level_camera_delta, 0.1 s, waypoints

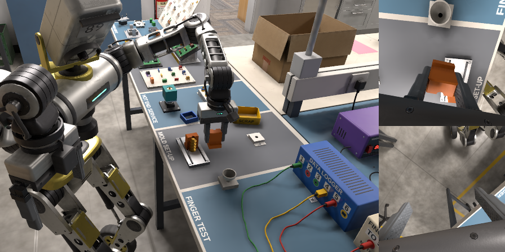R -210 435 381, 0 100 0, 32 0 95, 110. L 105 613 788, 1 100 0, -98 1 -19, 39. Base. Camera 723, 2 59 81, 100 -4 0

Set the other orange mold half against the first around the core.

R500500500500500500500 L447527524500488501491 B500500500
